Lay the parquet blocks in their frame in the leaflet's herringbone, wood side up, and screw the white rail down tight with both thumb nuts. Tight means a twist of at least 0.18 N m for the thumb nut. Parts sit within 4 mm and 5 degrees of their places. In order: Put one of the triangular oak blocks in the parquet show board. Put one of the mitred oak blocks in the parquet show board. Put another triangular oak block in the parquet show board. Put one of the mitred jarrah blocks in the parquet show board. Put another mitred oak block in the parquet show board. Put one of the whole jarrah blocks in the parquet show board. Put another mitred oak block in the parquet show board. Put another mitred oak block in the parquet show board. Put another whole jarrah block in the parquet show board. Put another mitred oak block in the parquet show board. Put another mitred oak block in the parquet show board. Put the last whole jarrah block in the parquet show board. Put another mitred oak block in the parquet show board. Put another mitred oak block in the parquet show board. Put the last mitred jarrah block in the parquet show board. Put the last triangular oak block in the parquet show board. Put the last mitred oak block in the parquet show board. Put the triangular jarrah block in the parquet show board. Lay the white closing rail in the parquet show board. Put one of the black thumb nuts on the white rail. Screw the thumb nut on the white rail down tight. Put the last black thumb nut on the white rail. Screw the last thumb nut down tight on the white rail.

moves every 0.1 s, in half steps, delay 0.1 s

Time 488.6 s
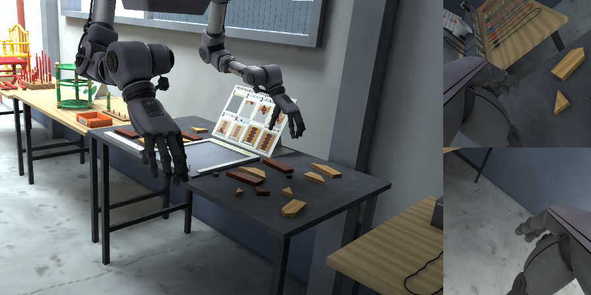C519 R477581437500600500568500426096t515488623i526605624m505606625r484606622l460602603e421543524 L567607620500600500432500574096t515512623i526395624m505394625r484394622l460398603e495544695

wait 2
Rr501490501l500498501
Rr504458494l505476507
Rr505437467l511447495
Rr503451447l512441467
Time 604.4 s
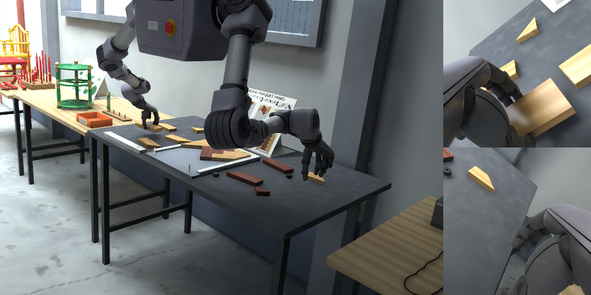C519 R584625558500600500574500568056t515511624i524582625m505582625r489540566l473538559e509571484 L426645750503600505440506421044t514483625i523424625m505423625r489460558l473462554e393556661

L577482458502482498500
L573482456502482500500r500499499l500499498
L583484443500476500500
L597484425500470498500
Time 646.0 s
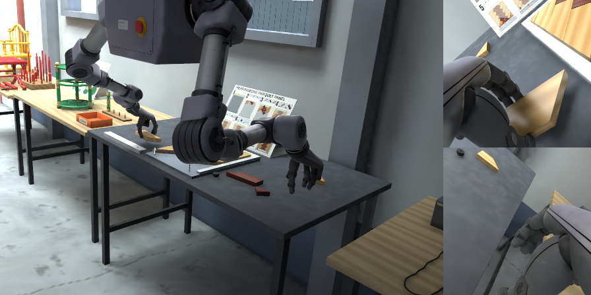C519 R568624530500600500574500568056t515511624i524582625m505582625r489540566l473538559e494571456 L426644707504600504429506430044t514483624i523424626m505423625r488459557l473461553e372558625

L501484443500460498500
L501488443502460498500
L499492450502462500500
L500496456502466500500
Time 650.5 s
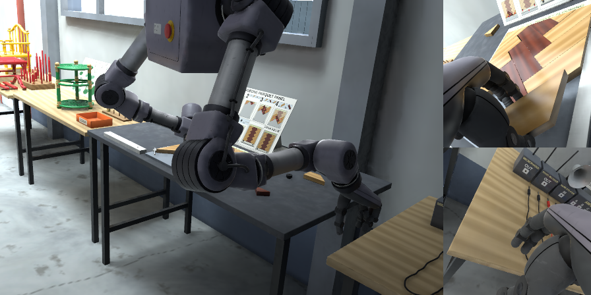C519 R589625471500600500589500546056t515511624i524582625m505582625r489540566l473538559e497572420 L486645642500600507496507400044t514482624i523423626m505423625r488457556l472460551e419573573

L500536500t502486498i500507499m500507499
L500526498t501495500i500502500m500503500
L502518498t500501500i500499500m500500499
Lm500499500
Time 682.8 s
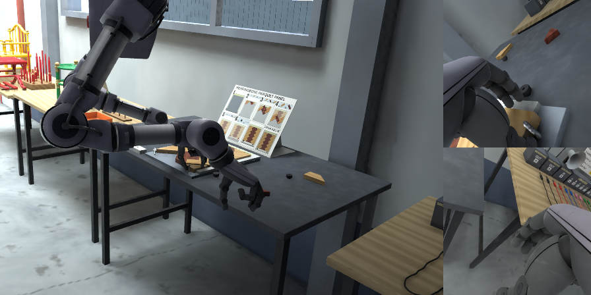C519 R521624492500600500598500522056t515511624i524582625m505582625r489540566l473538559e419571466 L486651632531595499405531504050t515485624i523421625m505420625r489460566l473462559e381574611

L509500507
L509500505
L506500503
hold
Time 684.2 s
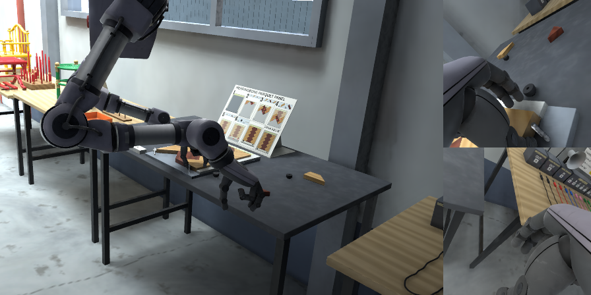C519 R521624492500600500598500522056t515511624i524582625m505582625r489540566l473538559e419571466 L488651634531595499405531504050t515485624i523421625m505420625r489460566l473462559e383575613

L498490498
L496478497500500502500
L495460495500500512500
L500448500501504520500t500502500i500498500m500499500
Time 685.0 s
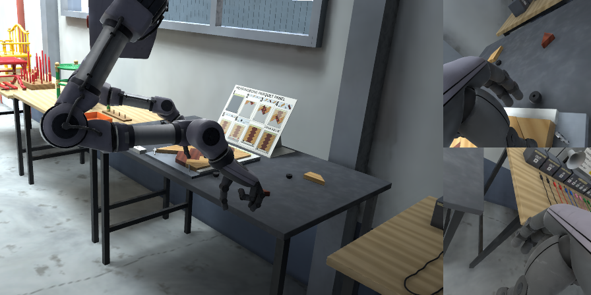C519 R521624492500600500598500522056t515511624i524582625m505582625r489540566l473538559e419571465 L489641639518598495406519528056t515489624i524417625m505417625r489460566l473462559e385573637

L530492589503598508500
L532494591505600505500
L535496594504604503500
L534500590504602503500
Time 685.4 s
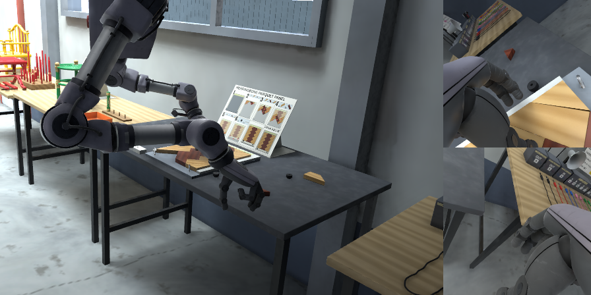C519 R521624492500600500598500522056t515511624i524582625m505582625r489540566l473538559e419572466 L494640657507599491447512584057t515489624i524417625m505417625r489460566l473462559e411571664

L533504582504596503500
L529508569504586503500
L521508552504566503500
L514506532504544501500
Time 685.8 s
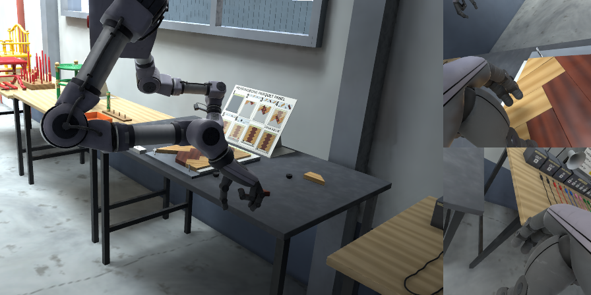C519 R521624492500600500598500522056t515511624i524582625m505582625r489540566l473538559e419572466 L500641674500600491510509599057t515489624i524417625m505417625r489460566l473462559e443574661

L504504518502524502500
L503502506
hold
hold
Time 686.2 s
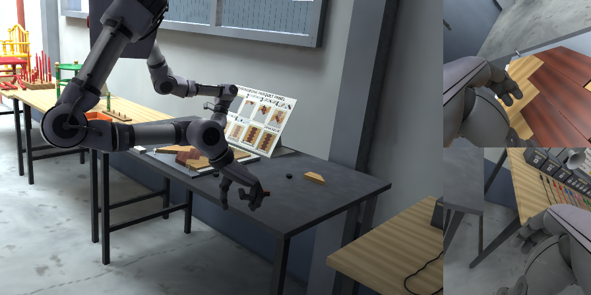C519 R521624492500600500598500522056t515511624i524582625m505582625r489540566l473538559e419571466 L501642677498600493524508597057t515489624i524417625m505417625r489460566l473462559e450573659

hold
B505502494
B514504482
B526506467
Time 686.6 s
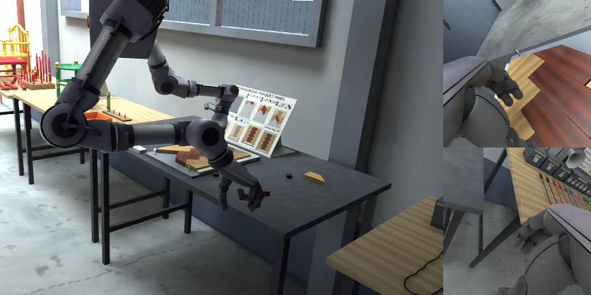C519 R521625491500600500598500519056t515511624i524582625m505582625r489540566l473538559e419571467 L505642677498600493526508596057t515489624i524417625m505417625r489460566l473462559e454573660

B538508453
B547509442
B552510434
L502500498500502500500 B556510429
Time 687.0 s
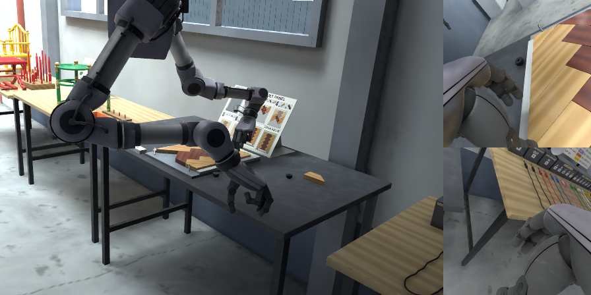C519 R527624485500600500600500503056t515511624i524582625m505582625r489540566l473538559e422571477 L543642670497600493542507591057t515489624i524417625m505417625r489460566l473462559e489573662

L500500498 B558511427
B556511429
B552510434
B545508443
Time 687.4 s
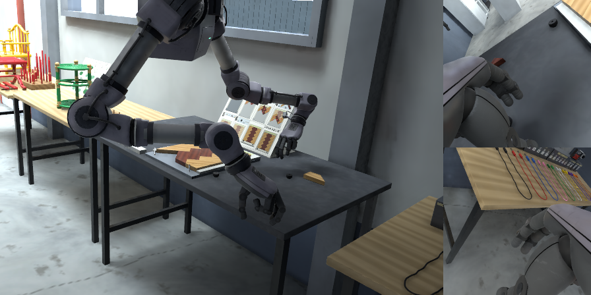C519 R533624475500600500598500482056t515511624i524582625m505582625r489540566l473538559e429571490 L587641653495600494561507579057t515489624i524417625m505417625r489460566l473462559e533573656

B537507453
B526506466
B515504481
hold
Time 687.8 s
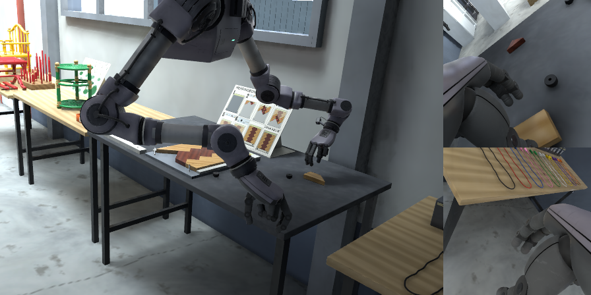C519 R536624469500600500596500471056t515511624i524582625m505582625r489540566l473538559e433571496 L609641640495600495569507572057t515489624i524417625m505417625r489460566l473462559e555573649

hold
hold
hold
hold
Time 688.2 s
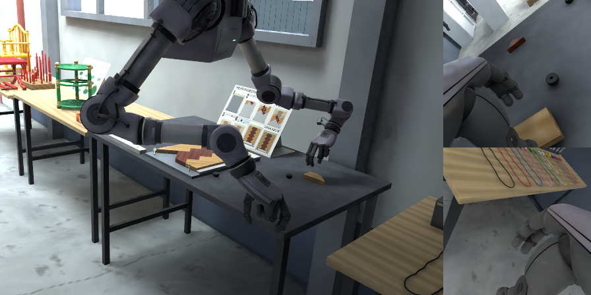C519 R535624469500600500596500471056t515511624i524582625m505582625r489540566l473538559e433571496 L608642641495600495569507572057t515489624i524417625m505417625r489460566l473462559e554573650

hold
hold
L503520492
L506540485
L504546485
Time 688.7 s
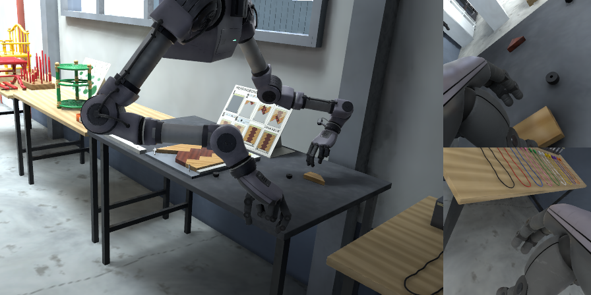C519 R535625470500600500596500471056t515511624i524582625m505582625r489540566l473538559e433572496 L608645640495600495569507572057t515489624i524417625m505417625r489460566l473462559e557573646

L501542494
L500538500502502498500
L500530500t500497500i500502500m500501500
L500522500t500496500i500501500
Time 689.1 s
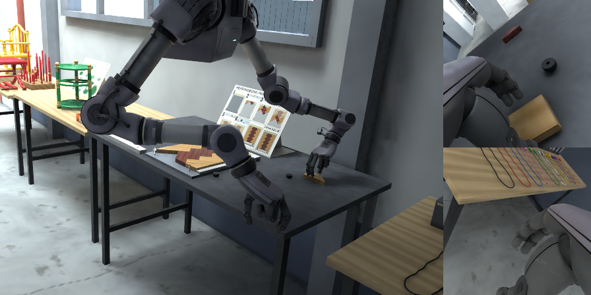C519 R535624469500600500596500471056t515511624i524582625m505582625r489540566l473538559e433572496 L609653638495600495569507572057t515489624i524417625m505417625r489460566l473462559e561572641

L500514500t501491500i500504500m500504500r500500498l500500499
Lt500498500i500503500m500503500r500501500l500500501
Lt500497500i500505500m500505500r500500501l500500501
Lt500501500i500505500m500500501r500500501
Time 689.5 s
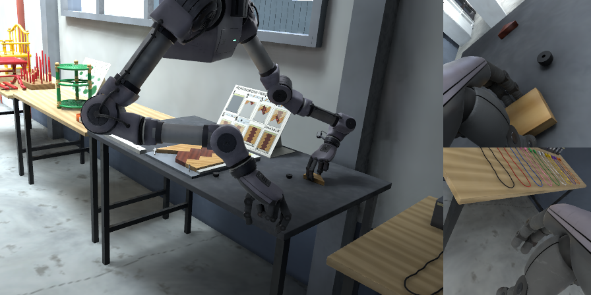C519 R535624469500600500596500471056t515511624i524582625m505582625r489540566l473538559e433571496 L609656638495600495569507572048t515484624i523421625m505420625r489460566l473462560e563571640

Li500501500
Lt500492499i500502500m500503499r500500499l500500499
Lt501484498i500505499m500507498r500500497l500500497
Lt501481497i499509499m500509498
Lr500500497l500500497
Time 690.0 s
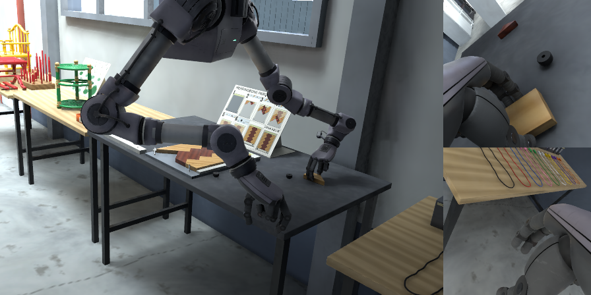C519 R535624469500600500596500471056t515511624i524582625m505582625r489540566l473538559e433571496 L609656638495600495569507572045t515482624i523422625m505422625r489460564l473462558e563571640

L500492500t502481496i499511498m500510497r500500497
L500480500m500510498r500500497l500500498
L500460502r500500497l500500498
L498450502500496500500
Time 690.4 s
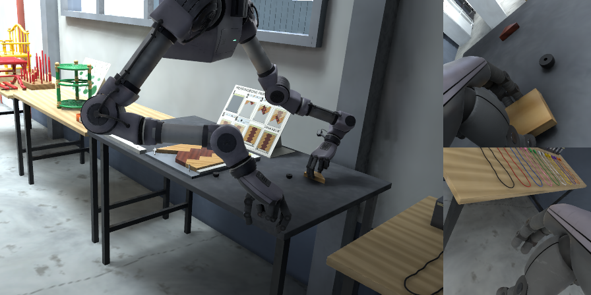C519 R535624469500600500596500471056t515511624i524582625m505582625r489540566l473538559e433571496 L609651638496600495570506572044t515482624i523423625m505423625r489460560l473462555e559573643

L491464507500474500500i499510499r500499497l500499498
L480482515500448500500
L467490523498424500500r500499498l500499498
L459488526498406500500
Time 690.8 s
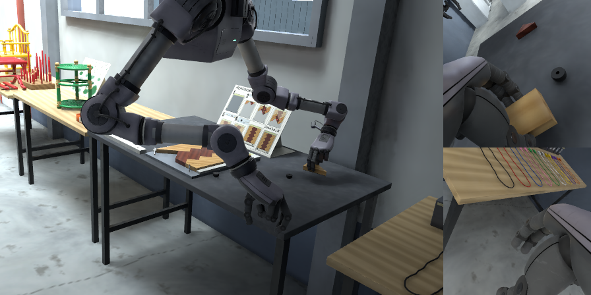C519 R535624469500600500596500471056t515511624i524582625m505582625r489540566l473538559e433571495 L605646641498600495542505591044t515482624i523423625m505423625r488459557l473461553e544574659

L455486528498398500500r500499499l500499498
L457486526498396498500
L459490526498400498500
L459492526498400498500
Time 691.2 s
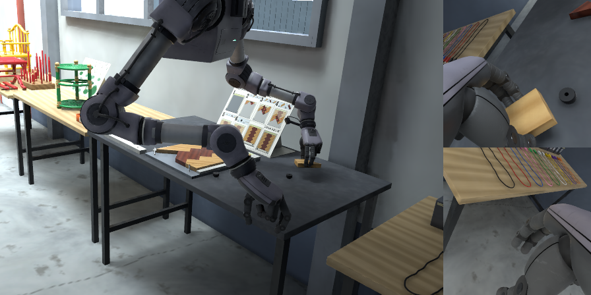C519 R535624469500600500596500471056t515511624i524582625m505582625r489540566l473538559e433571495 L596643647501600496469504595044t515482624i523423626m505423625r488458556l472460551e519560684

L464494521497414496500
L472494516497426496500
L474494516497432496500
L474496518499436496500
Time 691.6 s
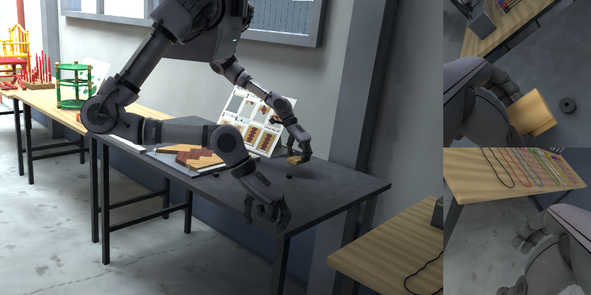C519 R535624469500600500596500471056t515511624i524582625m505582625r489540566l473538559e433571496 L590642651504600496422506563044t515482624i523423626m505423625r488458556l472460551e503553689

L474496518501434496500
L476498515502434498500
L472500516500428498500
L468500520502420498500
